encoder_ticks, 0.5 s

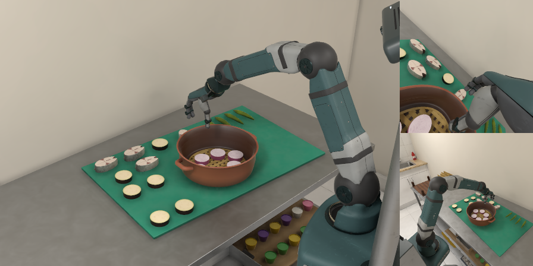R joints 19 23 97 23 0, 641 -178 152, 0 0 -100, 95 -32 0, 72, tips 15 3 125, 21 90 125, 4 90 125. Torso joints 586. Base. Camera -178 1218 1080, 43 -74 -52, -86 -50 0
2259,2313,3149,2310,2047,72,15,3,125,21,90,125,4,90,125,586,0,0,2048

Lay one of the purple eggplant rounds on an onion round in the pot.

2211,2536,2842,2391,2047,73,15,3,125,21,91,125,4,90,125,586,0,0,2048
